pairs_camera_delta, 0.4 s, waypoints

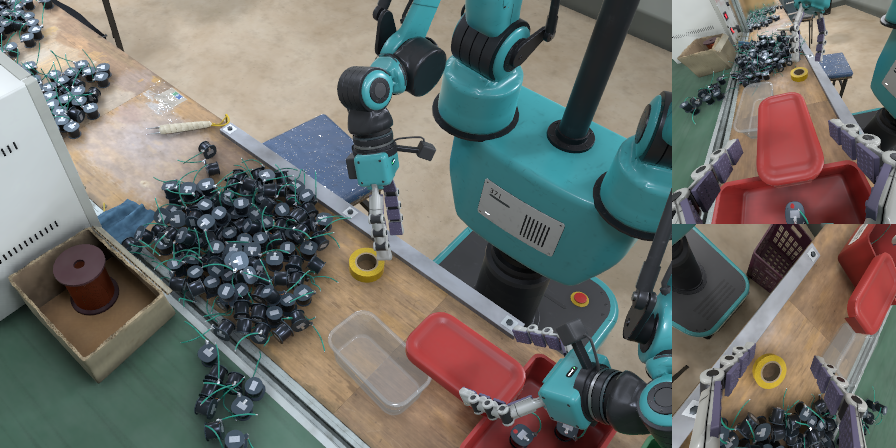R 90 25 1090, 18 90 39, -29 43 -86, 82. L 214 192 899, -59 -5 81, 68 -57 47, 116. Camera 932, 0 -63 -77

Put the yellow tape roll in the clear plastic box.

R: position x=+0 y=+0 z=+0 | L: position x=-30 y=+4 z=+48 rotation rx=+0.0 ry=+0.1 rz=+0.0
